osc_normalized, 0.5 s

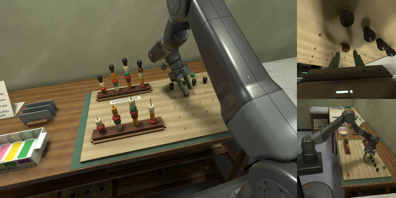R 618 -84 56, -41 -28 -87, 57 -82 0, 42. Base. Camera 16 243 533, 77 -16 -61, -27 -96 -9

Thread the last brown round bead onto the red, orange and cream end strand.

[-0.004, 0.001, -0.126, 0.000, 0.000, 0.000, 0.58, 0.000, 0.000, 0.000]
